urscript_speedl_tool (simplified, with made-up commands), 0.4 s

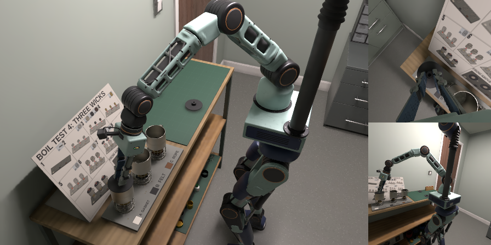R -199 832 666, -26 95 -18, -55 1 84, 21. Base. Camera 1004, 0 67 74, 100 0 0

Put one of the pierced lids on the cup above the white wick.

speedl(in_tool([0.000, 0.000, -0.001, 0.00, 0.00, 0.00]), a=5)
rq_move(192)
set_base([0.000, 0.000, 0.000])
